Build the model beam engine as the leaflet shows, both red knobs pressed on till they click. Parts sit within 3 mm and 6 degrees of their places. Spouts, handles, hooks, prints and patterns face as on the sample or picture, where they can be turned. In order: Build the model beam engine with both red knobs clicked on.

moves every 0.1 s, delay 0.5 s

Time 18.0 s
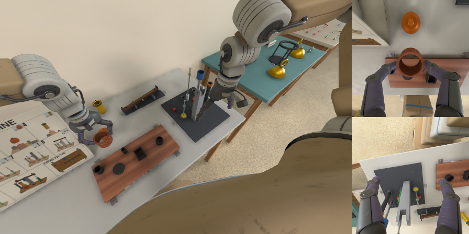C555 R537597326500600500410499456126t500426646i500574647e587509325 L424618310500600499576500565053t500536646i500465647e404522265 E475554

hold
hold
hold
hold
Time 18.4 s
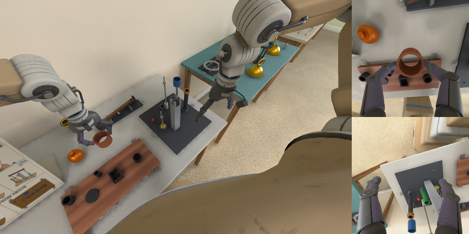C555 R536597325500600500410500456126t500426646i500574647e586509325 L423618310500600500576500565053t500536646i500465647e403522265 E475554

hold
hold
hold
hold
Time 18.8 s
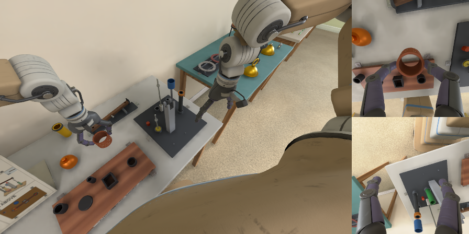C554 R536596325500600500410500456126t500426646i500574647e586509326 L423618310500600500576500565053t500536646i500465647e404522265 E475554

E509499
E532497
E562494
E584492
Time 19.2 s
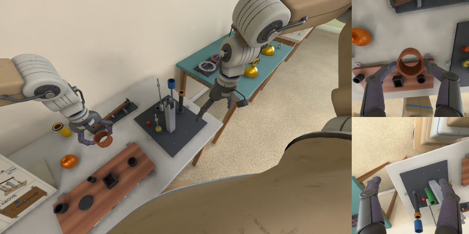C554 R537597326500600500410500456126t500426646i500574647e587509326 L424618310500600500576500565053t500536646i500465647e404522266 E475554

E588492
E568494
hold
hold
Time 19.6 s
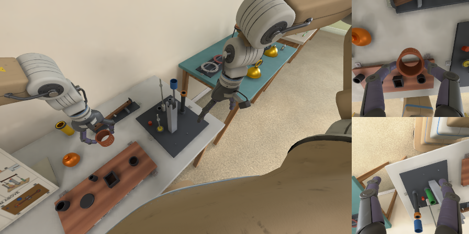C554 R541597324500600500408500460126t500426646i500574647e591509322 L427619313500600500579500562053t500536646i500465647e406522270 E477554

hold
hold
hold
hold
